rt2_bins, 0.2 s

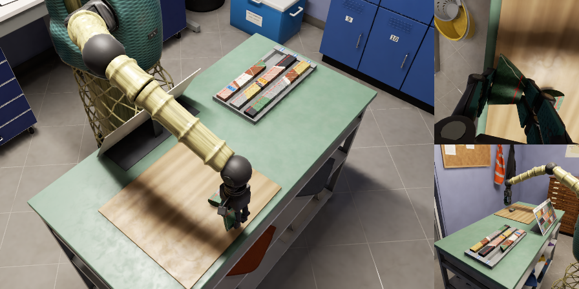R 914 -510 86, 1 0 -100, -97 26 -1, 47. Base. Camera 1223 -1081 1210, -35 54 -77, 84 54 0

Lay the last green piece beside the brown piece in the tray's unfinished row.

0 123 143 143 128 128 128 165 128 128 128
